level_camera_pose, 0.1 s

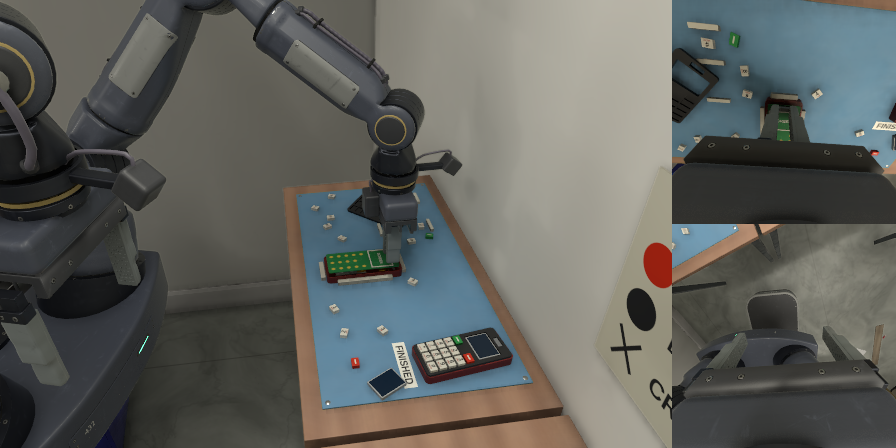R -223 316 328, 0 100 0, -17 0 -99, 110. L 75 501 657, 0 100 0, 12 0 -99, 14. Base. Camera 533, -2 56 83, 100 3 0
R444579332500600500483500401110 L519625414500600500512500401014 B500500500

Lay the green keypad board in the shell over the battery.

L519626414499600502512502401009
